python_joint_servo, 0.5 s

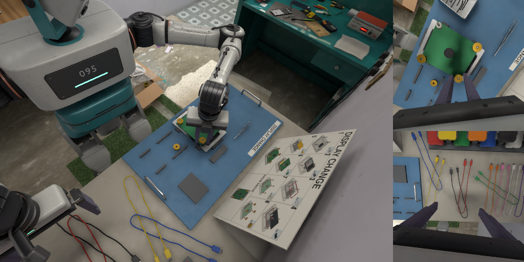R joints 111 46 -88 95 106 -106 51, 460 -242 1059, 0 0 -100, 0 -100 0, 128. L joints 89 50 -83 110 92 -96 -166, 431 219 924, 0 0 -100, 71 70 0, 30. Torso joints 325. Base. Camera 661 -81 1598, -35 39 -85, 65 76 8
right.servo_j([1.931, 0.811, -1.532, 1.654, 1.851, -1.844, 0.887])
right.gripper.move(0.128)
left.servo_j([1.557, 0.876, -1.449, 1.922, 1.599, -1.680, -2.891])
left.gripper.move(0.030)
torso.move(0.325)
base.move(0.000, 0.000, 0.000)

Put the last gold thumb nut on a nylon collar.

left.servo_j([1.581, 0.872, -1.430, 1.916, 1.626, -1.709, -2.885])
left.gripper.move(0.038)
